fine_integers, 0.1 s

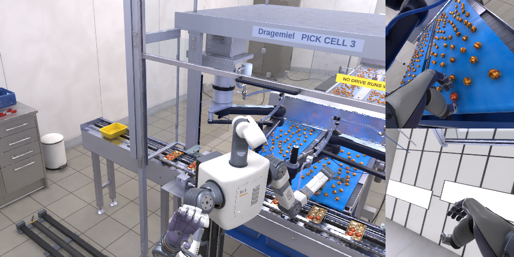R 399 -522 654, 73 -48 49, -10 64 77, 45, tips 15 17 124, 21 77 125, 4 77 126, -12 77 122, -27 79 109. L 24 788 33, -9 -7 -99, 59 -81 0, 35, tips 16 -23 124, 24 -72 125, 6 -73 125, -10 -40 66, -21 -39 59. Base. Camera 898 -938 1242, -71 57 -42, 61 79 4
39869,-52187,65362,7841,7222,4488,4461,1513,1741,12398,2097,7679,12533,404,7724,12563,-1243,7750,12175,-2736,7927,10913,2407,78848,3287,29507,9554,-1650,3475,1553,-2272,12410,2359,-7234,12517,629,-7261,12493,-1012,-4002,6576,-2124,-3885,5927,0,0,0

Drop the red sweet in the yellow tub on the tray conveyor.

39878,-52149,65393,7837,7223,4481,4476,1523,1713,12401,2094,7713,12525,407,7721,12566,-1245,7734,12172,-2756,7984,10938,1984,78754,1953,29526,9561,-1649,3505,1461,-2185,12402,2400,-7265,12510,630,-7333,12483,-986,-4008,6670,-2163,-3949,5952,-3,-1,0
